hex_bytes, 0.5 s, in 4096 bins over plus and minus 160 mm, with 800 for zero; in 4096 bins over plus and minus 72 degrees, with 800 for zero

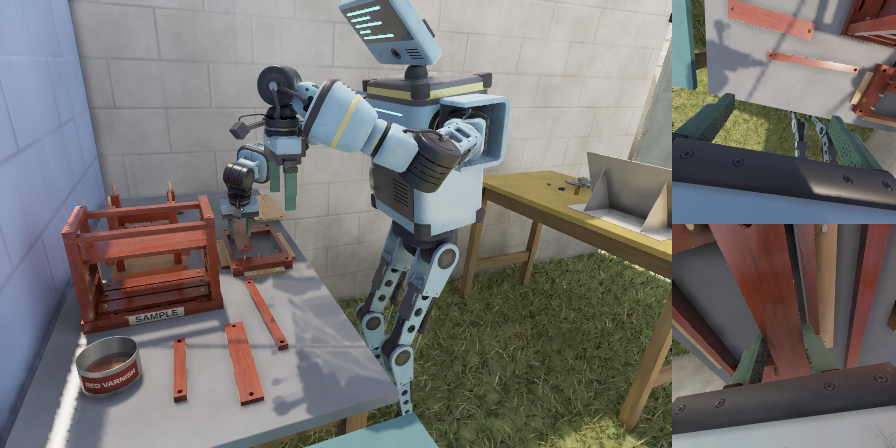R -291 509 1163, -9 97 24, -93 0 -36, 42. L -100 244 756, 0 100 0, -37 0 93, 110. Base. Camera 1402, 1 37 93, 100 -4 0

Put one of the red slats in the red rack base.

82E8447FC80D7FF7FDB58800800800800800800000800800800
